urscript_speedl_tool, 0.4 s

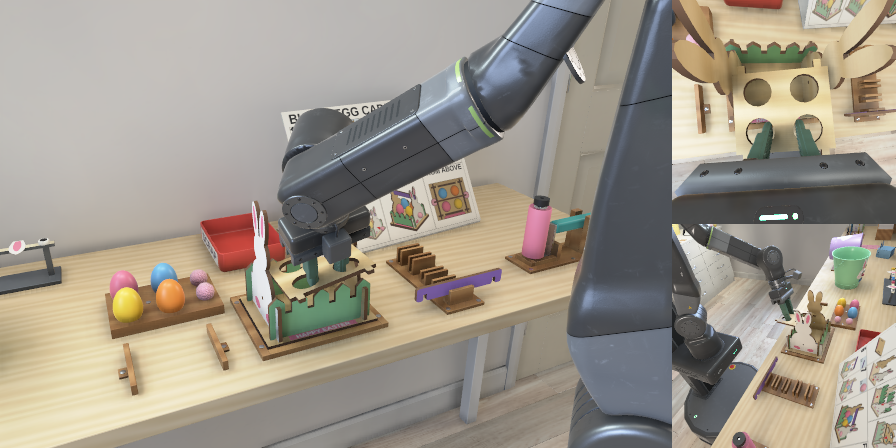R -11 374 678, 2 92 39, 89 -19 42, 32. Base. Camera 1269, 0 40 92, 100 -1 0

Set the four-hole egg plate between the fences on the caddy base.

speedl(in_tool([0.087, -0.003, 0.060, 0.36, -0.22, 0.12]), a=5)
rq_move(194)
set_base([0.000, 0.000, 0.000])
